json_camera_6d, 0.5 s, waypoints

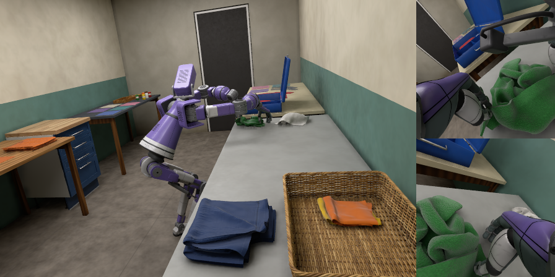R 439 -132 2322, 7 96 26, 90 -17 41, 52, tips 15 14 125, 21 81 126, 4 81 125, -12 81 122. L 255 -174 2371, 12 95 28, -34 30 -89, 0, tips 16 -41 123, 21 -56 126, 4 -54 125, -12 -49 121. Base. Camera 608, -12 -95 -28
{"right": {"position": [0.439, -0.132, 2.322], "rotation": [-0.439, -0.207, 0.874, 0.896, -0.174, 0.409], "gripper": 0.052, "thumb": [0.015, 0.014, 0.125], "index": [0.021, 0.081, 0.126], "middle": [0.004, 0.081, 0.125], "ring": [-0.012, 0.081, 0.122]}, "left": {"position": [0.255, -0.174, 2.371], "rotation": [0.934, -0.009, -0.357, -0.337, 0.305, -0.891], "gripper": 0.000, "thumb": [0.016, -0.041, 0.123], "index": [0.021, -0.056, 0.126], "middle": [0.004, -0.054, 0.125], "ring": [-0.012, -0.049, 0.121]}, "base": [0.000, 0.000, 0.000]}

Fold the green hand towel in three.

{"right": {"position": [0.440, -0.127, 2.324], "rotation": [-0.439, -0.207, 0.874, 0.896, -0.174, 0.409], "gripper": 0.052, "thumb": [0.015, 0.013, 0.125], "index": [0.021, 0.081, 0.126], "middle": [0.004, 0.081, 0.125], "ring": [-0.012, 0.081, 0.122]}, "left": {"position": [0.255, -0.174, 2.371], "rotation": [0.934, -0.009, -0.357, -0.337, 0.305, -0.891], "gripper": 0.000, "thumb": [0.017, -0.056, 0.117], "index": [0.020, -0.044, 0.121], "middle": [0.004, -0.050, 0.123], "ring": [-0.012, -0.049, 0.121]}, "base": [0.000, 0.000, 0.000]}
